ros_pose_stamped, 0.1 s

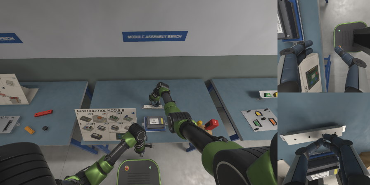R 604 -164 55, -10 -18 -98, 1 -98 18, 0, tips 0 -6 145, 12 8 146, -12 5 145. L 262 -43 107, 18 -26 -95, -96 17 -23, 58, tips 0 38 145, 12 -37 147, -12 -37 146. Base. Camera 106 -2 968, 58 -1 -82, -2 -100 0
right_pose: {position: {x: 0.6039, y: -0.1639, z: 0.0545}, orientation: {x: 0.995, y: 0.002, z: -0.052, w: 0.089}}
right_gripper: {position: 0.0000}
right_thumb: {thumb_x: 0.0000, thumb_y: -0.0058, thumb_z: 0.1450}
right_index: {index_x: 0.0115, index_y: 0.0075, index_z: 0.1465}
right_middle: {middle_x: -0.0115, middle_y: 0.0049, middle_z: 0.1454}
left_pose: {position: {x: 0.2618, y: -0.0428, z: 0.1074}, orientation: {x: 0.625, y: -0.764, z: 0.160, w: 0.011}}
left_gripper: {position: 0.0580}
left_thumb: {thumb_x: 0.0000, thumb_y: 0.0380, thumb_z: 0.1451}
left_index: {index_x: 0.0115, index_y: -0.0370, index_z: 0.1466}
left_middle: {middle_x: -0.0115, middle_y: -0.0371, middle_z: 0.1464}
base: {forward: 0.0000, left: 0.0000, turn_left: 0.000}

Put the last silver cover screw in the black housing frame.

right_pose: {position: {x: 0.6019, y: -0.1646, z: 0.0834}, orientation: {x: 0.995, y: 0.002, z: -0.053, w: 0.090}}
right_gripper: {position: 0.0004}
right_thumb: {thumb_x: 0.0000, thumb_y: -0.0028, thumb_z: 0.1438}
right_index: {index_x: 0.0115, index_y: 0.0028, index_z: 0.1446}
right_middle: {middle_x: -0.0115, middle_y: 0.0035, middle_z: 0.1448}
left_pose: {position: {x: 0.2616, y: -0.0428, z: 0.1074}, orientation: {x: 0.625, y: -0.764, z: 0.160, w: 0.011}}
left_gripper: {position: 0.0583}
left_thumb: {thumb_x: 0.0000, thumb_y: 0.0381, thumb_z: 0.1451}
left_index: {index_x: 0.0115, index_y: -0.0377, index_z: 0.1466}
left_middle: {middle_x: -0.0115, middle_y: -0.0378, middle_z: 0.1465}
base: {forward: -0.0001, left: 0.0001, turn_left: 0.000}
